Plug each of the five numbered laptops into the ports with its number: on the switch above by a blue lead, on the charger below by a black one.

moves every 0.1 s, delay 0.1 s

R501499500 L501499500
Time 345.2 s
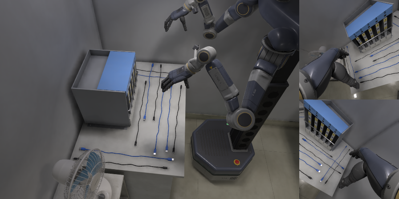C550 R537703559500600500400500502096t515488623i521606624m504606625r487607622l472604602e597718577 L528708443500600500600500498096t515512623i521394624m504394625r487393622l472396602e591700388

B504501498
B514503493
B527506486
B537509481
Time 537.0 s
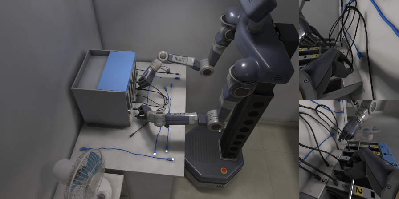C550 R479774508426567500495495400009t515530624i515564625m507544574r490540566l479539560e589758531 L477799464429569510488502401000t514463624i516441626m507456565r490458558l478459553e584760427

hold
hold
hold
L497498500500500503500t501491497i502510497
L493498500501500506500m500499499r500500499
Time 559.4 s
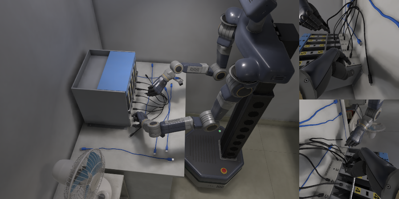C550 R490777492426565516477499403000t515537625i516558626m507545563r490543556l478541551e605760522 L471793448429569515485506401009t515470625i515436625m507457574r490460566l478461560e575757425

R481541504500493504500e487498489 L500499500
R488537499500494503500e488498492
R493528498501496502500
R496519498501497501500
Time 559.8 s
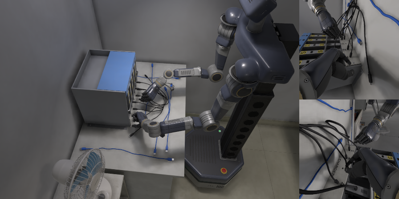C550 R482793494421561510485498401000t515537625i516558626m507545563r490543556l478541551e600759518 L471793448429569515485506401009t515470625i515436625m507457574r490460566l478461560e575758425

R499509499t501512496i502488496r499500499
Rt501508498i501492498
Rt501507498i501493498m500499502r500500501l501500501
Rt501508498r500499502l501500502
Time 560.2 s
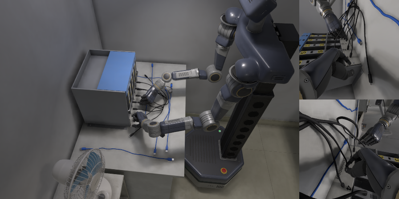C550 R481799493421560509488499401000t515537625i516558626m507545563r490543556l478541551e599759518 L471793448429569515485506401009t515470625i515436625m507457574r490460566l478461560e575758425

R501500500m500499503r500499503l501499502
hold
R501499500
hold
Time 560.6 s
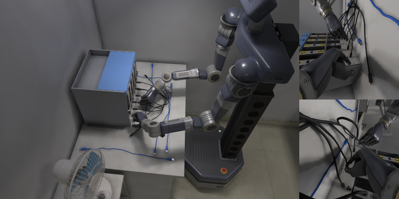C550 R481799493421560509488499401000t515537625i515559627m507544566r490542559l478540553e599759518 L471793448429569515485506401009t515470625i515436625m507457574r490460566l478461560e575758425

hold
R496498501500500501500t501509497i502490497
R492497501500500503500t501510497
Ri502489497m500500499r500500499l500501499
R499499501
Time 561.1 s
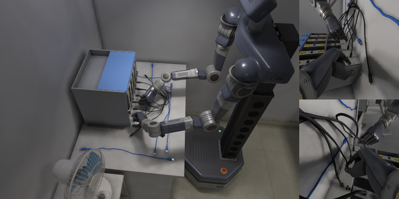C550 R479798493419559509488498401000t515537625i516559627m507544566r490542559l478540553e597759517 L471793448429569515485506401009t515470625i515436625m507457574r490460566l478461560e575758425

Rm500500498r500501498
hold
hold
hold
R499499501
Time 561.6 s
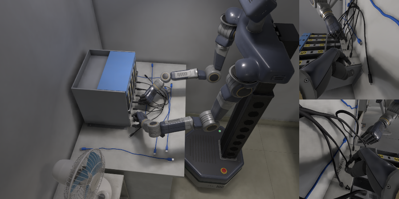C550 R478798493419558509488498401000t515537625i516559627m507544564r490543557l478541552e597758517 L471793448429569515485506401009t515470625i515436625m507457574r490460566l478461560e575758425

R498499501500500501500
R498500501
R498500500
R498499501
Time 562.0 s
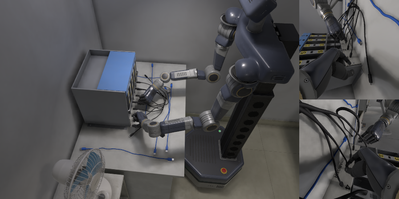C550 R477798494419558509488498401000t515537625i516559627m507544564r490543557l478541552e596758516 L471793448429569515485506401009t515470625i515436625m507457574r490460566l478461560e575758425

R497498501
R497499501t501511496
R497499502500499500500t501513496i501487496m500501499r500500499l500500499
R496499502500498500500t501514495i502485495 L500500500
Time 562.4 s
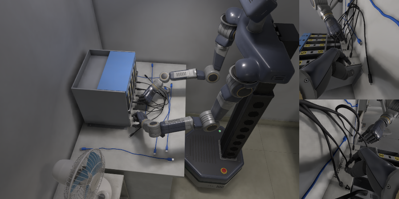C550 R476798494419558508489499401000t516538624i516559627m507544564r490543557l478541552e595758516 L471793448429569515485506401009t515470625i515436625m507457574r490460566l478461560e575758425

R496499502500498500500t501515494i502483494
R496499503500498501500t501517494i503482494
Rt500518493i503480492
R496498502r500501499
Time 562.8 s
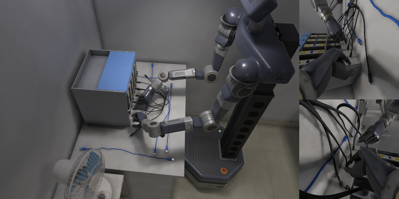C550 R476798494419558505492498400000t516538624i515559627m507545563r490543556l478541551e593757515 L471793447429569515485506401009t515470625i515436625m507457574r490460566l478461560e575757425

Rm500500499
hold
hold
R500499501
R503500499t500513495i503485495
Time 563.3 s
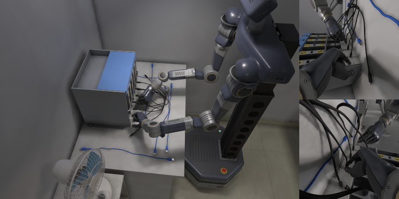C550 R476798494419558505492498400000t516538624i515559626m507545563r490543556l478541551e593758516 L471793447429569515485506401009t515470625i515436625m507457574r490460566l478461560e575757425

R503500499t500504499i501495499
Rt501500500i500501500
Rt501498500i500502500
Rt500497500i499503500
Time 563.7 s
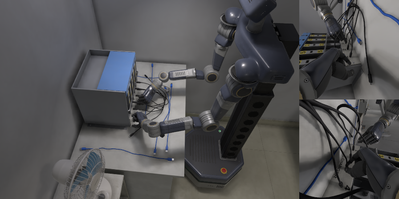C550 R476798493418557506492498400001t516537625i516560627m507545563r490543556l478541551e594758516 L471793448429569515485506401009t515470625i515436625m507457574r490460566l478461560e575757425

Rt500496499i499504499
Rt499494500i499505499m500499505r500498504l500500501
Rt500496500i500503499m500499504r500499503l501498505
Rt500497500i500501499m499499508r500498507l501499504
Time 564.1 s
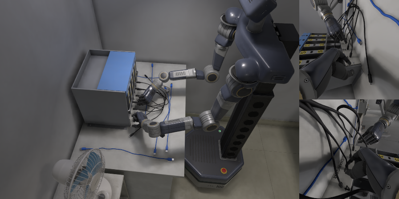C550 R476798493418557506492499400007t516532624i515564626m507545563r490543556l478541551e594758516 L471793448429569515485506401009t515470625i515436625m507457574r490460566l478461560e575757425

Rt500499500i500499500m499500504r500499504
R502499500m499501504r500500504l501499503
R504500499500501500500m500500502r500500502
R506500499500502500500m500500502r500500502l500499503
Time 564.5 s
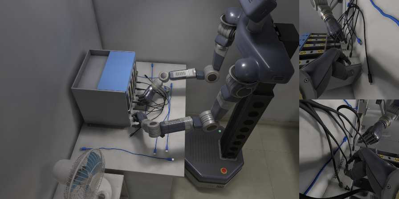C550 R476798493418557506492498400010t515530624i515565626m506544570r490541563l479540556e594758516 L471793448429569515485506401009t515470625i515436625m507457574r490460566l478461560e575757425

R507500499499502500500m500500502r500500502l500500502
R506500498499502500500m500500502r500500502
R504500499m500500502r500499501
hold
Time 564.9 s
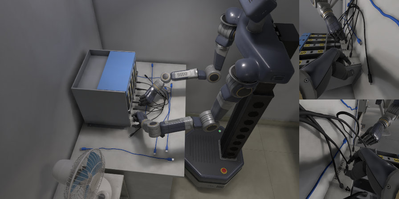C550 R479798492419558508489498401010t515529624i515564626m506544573r490541566l479539559e598759517 L471793448429569515485506401009t515470625i515436625m507457574r490460566l478461560e575757425

hold
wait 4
R500500501
hold
hold
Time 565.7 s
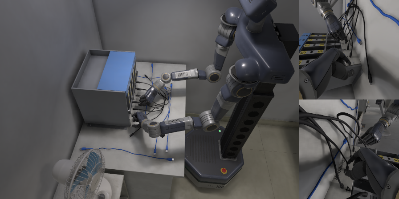C550 R479799493419558508489498401010t515529624i515564626m506544574r490540566l479539559e597759517 L471793448429569515485506401009t515470625i515436625m507457574r490460566l478461560e575757425

hold
Rt500505500i501494500
hold
Ri501493500
Rt499504500i500494500
Rt499504500i500494500
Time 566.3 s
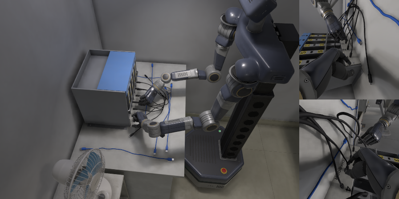C550 R479799493419558508489498401002t516534624i516558626m506544574r490540566l479539559e597759517 L471793448429569515485506401009t515470625i515436625m507457574r490460566l478461560e575757425

Rt499504500i500497500
R501499500t500502499i501495498
Rt501508497i502489496m500500499r500500499l500500499
Rt502514495i503484494m500500497r500500497l501500497
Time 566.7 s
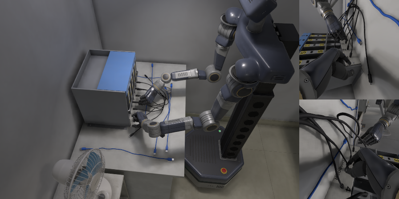C550 R479799493419558508489498401000t515536625i516555626m506544574r490540566l479539559e597759517 L471793448429569515485506401009t515470625i515436625m507457574r490460566l478461560e575757425

Rt502511496i502490496
R500499501t501508498i501491497m500500497r500500497l501501497
R498499502m500500497r500500497l501500498
R497498502m500500497l500500498
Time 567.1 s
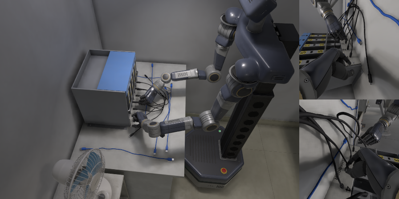C550 R479799493419558508489498401000t515536624i517554626m506544571r490540563l479539556e597759517 L471793448429569515485506401009t515470625i515436625m507457574r490460566l478461560e575757425

R495498503t501511497i502489496m500500497r500500497l500500498
R493498503t501513496i503487495m500500497l500500498
R491497503t501515495i503485494m500500497r500501497l500501498
R490497504t500517494i502484493m500500497
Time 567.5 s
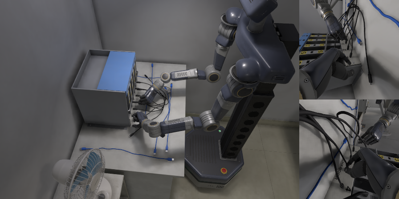C550 R478799493419558507489498401000t516536625i517553626m506544567r491540559l479539553e596758517 L471793447429569515485506401009t515470625i515436625m507457574r490460566l478461560e575757425

R490497504t500519493i501482492m500500497l500501499
R492498503i502481492m500501498r499501499l500501499
hold
Rl500501499
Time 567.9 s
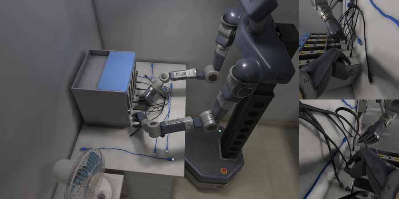C550 R477798493419558507490498401000t517536624i518553626m506544563r490541557l479541552e594758516 L471793447429569515485506401009t515470625i515436625m507457574r490460566l478461560e575757425

Rt500519493r500501499
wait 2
R498499502
R502500499t500518493i503482492r500501499
R503500498t500513496i502488495m500500502r500500501l500499501
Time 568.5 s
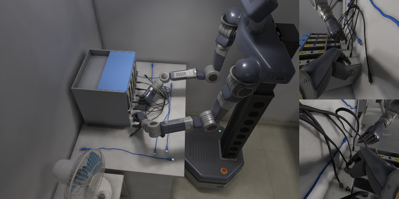C550 R477798493419558507489498401000t516536624i516553626m506545563r490542556l478542551e595758516 L471793447429569515485506401009t515470625i515436625m507457574r490460566l478461560e575757425

Rt500502499i499501499m500500506r500499504l500499503
Rt499495500i497510500m500499510r500498509l501497506
Rt500493500i498511500m500499508l501498507
Rt500494500i499510500
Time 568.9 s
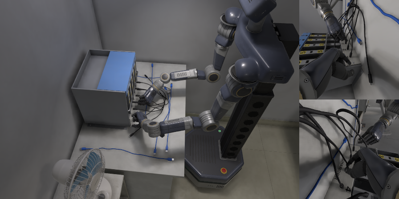C550 R478799492419558508488498401000t515534624i516555625m506544569r490541560l478540554e596758517 L471793448429569515485506401009t515470625i515436625m507457574r490460566l478461560e575757425

Ri499504500m500500502r500500502
Rt500499500i500501500l500500501
Rt500501500r500500501
R504494500t500501500
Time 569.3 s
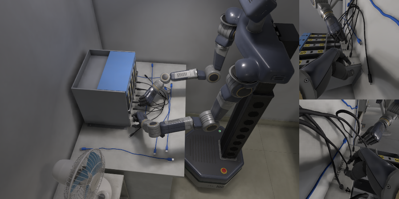C550 R478799492419558508489498401010t515529624i515564625m506544574r490540566l479539559e596758517 L471793448429569515485506401009t515470625i515436625m507457574r490460566l478461560e575757425

R509488500
R518485499
R525482498 L502498500500499499500
R523473501500496500500 L504494496499492498500
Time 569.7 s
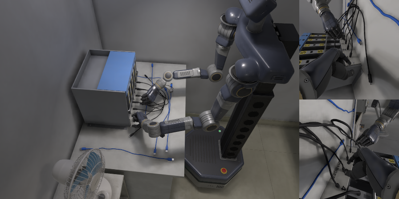C550 R483793492419558508489498401009t515530624i515564625m506544574r490541566l479539559e601759519 L471793447429569515485506401009t515470625i515436625m507457574r490460566l478461560e575757425

R518464505500493500500 L505491493499485497500
R510464507499494500500 L504489492499482496500
R503470507499495499500 L502489492500482496500
R498477510500497498500e487498487 L501490493500482496500
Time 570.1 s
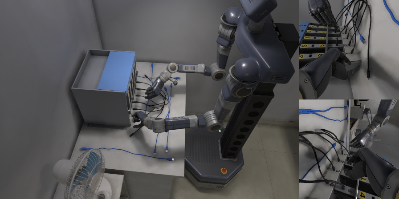C550 R490779493418558501497497400009t515530624i515564625m506544574r490541566l479539559e605760523 L472789444432573498508505400009t515470625i515436625m507457574r490460566l478461560e581759426

R495484515500499498500 L499490494500482496500
R493489521499499498500 L499490494500482497500
R493493528499500498500 L499491495500481497500
R494496532499500497500 L498492496501481497500
